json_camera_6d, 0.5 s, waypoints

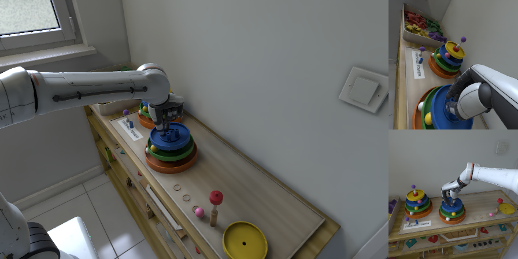R -120 -3 862, -1 79 62, 12 -61 78, 4, tips 22 52 177, 34 77 177, 9 79 178, -15 60 79, -31 59 72. Base. Camera 663, 2 -79 -61
{"arm": {"position": [-0.120, -0.003, 0.862], "rotation": [-0.993, -0.083, 0.085, 0.118, -0.613, 0.781], "gripper": 0.004, "thumb": [0.022, 0.052, 0.177], "index": [0.034, 0.077, 0.177], "middle": [0.009, 0.079, 0.178], "ring": [-0.015, 0.060, 0.079], "little": [-0.031, 0.059, 0.072]}, "base": [0.000, 0.000, 0.000]}

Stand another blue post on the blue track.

{"arm": {"position": [-0.120, -0.009, 0.858], "rotation": [-0.993, -0.083, 0.084, 0.117, -0.609, 0.785], "gripper": 0.010, "thumb": [0.022, 0.049, 0.177], "index": [0.033, 0.080, 0.178], "middle": [0.009, 0.082, 0.178], "ring": [-0.015, 0.060, 0.080], "little": [-0.031, 0.059, 0.072]}, "base": [0.000, 0.000, 0.000]}
